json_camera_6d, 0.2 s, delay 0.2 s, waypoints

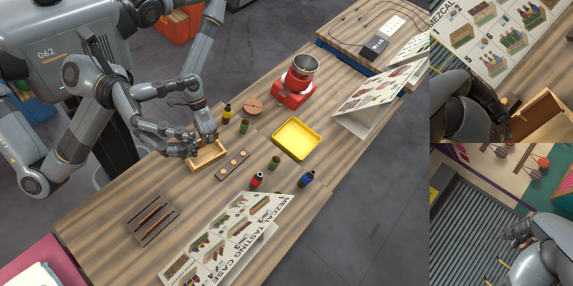R -42 -54 411, 100 -6 -3, 3 86 -51, 96, tips 17 -13 122, 29 106 123, 6 107 125, -18 107 121. L -43 -15 1008, 0 54 84, -52 -72 46, 0, tips 16 -41 123, 24 -55 124, 6 -55 124, -13 -42 57. Camera 979, 8 -51 -86
{"right": {"position": [-0.042, -0.054, 0.411], "rotation": [-0.056, -0.512, -0.857, 0.031, 0.857, -0.514], "gripper": 0.096, "thumb": [0.017, -0.013, 0.122], "index": [0.029, 0.106, 0.123], "middle": [0.006, 0.107, 0.125], "ring": [-0.018, 0.107, 0.121]}, "left": {"position": [-0.043, -0.015, 1.008], "rotation": [-0.854, 0.437, -0.282, -0.521, -0.719, 0.461], "gripper": 0.000, "thumb": [0.016, -0.041, 0.123], "index": [0.024, -0.055, 0.124], "middle": [0.006, -0.055, 0.124], "ring": [-0.013, -0.042, 0.057]}}

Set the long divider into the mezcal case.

{"right": {"position": [-0.042, -0.054, 0.411], "rotation": [-0.056, -0.511, -0.857, 0.035, 0.857, -0.514], "gripper": 0.096, "thumb": [0.017, -0.013, 0.122], "index": [0.029, 0.106, 0.124], "middle": [0.006, 0.107, 0.125], "ring": [-0.018, 0.107, 0.121]}, "left": {"position": [-0.040, -0.007, 1.011], "rotation": [-0.853, 0.439, -0.282, -0.522, -0.718, 0.461], "gripper": 0.000, "thumb": [0.022, -0.075, 0.104], "index": [0.022, -0.036, 0.115], "middle": [0.006, -0.039, 0.114], "ring": [-0.013, -0.041, 0.058]}}
